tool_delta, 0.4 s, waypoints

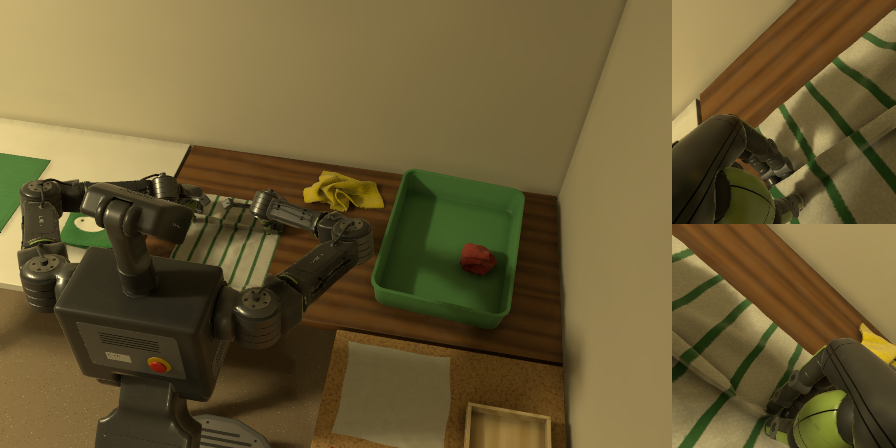R -157 1452 1364, -1 100 1, 11 -1 99, 1, tips 15 36 126, 21 51 126, 4 52 127, -12 47 122, -28 52 110. L -370 1453 1404, 0 100 0, -27 0 -96, 5, tips 15 -36 124, 21 -56 125, 4 -56 125, -13 -47 121, -28 -50 110. Base. Camera 2248, 2 72 69, 100 -2 0

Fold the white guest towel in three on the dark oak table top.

R499494504501500500499t501513496i499493498m500497498r500499500l500498500 L500505503499500500495t500493500i500508499m500505500r500499500l500501499 B500500500
